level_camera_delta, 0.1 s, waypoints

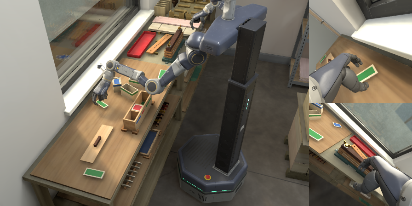R 297 1086 2138, 0 100 0, -97 0 26, 43, tips 15 17 125, 23 76 125, 7 76 125, -10 41 66, -22 39 60. L -354 1262 1535, 0 100 1, 68 -1 73, 60, tips 15 -9 124, 24 -85 126, 6 -85 125, -10 -40 66, -21 -39 60. Base. Camera 2117, -1 64 77, 100 2 0

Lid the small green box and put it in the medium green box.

R500500500499500500499t500501500i501499500m500500500r500500500l500500499 L500504500500500500497t500496500i500504500m500504500r500500500l500500499 B500500500
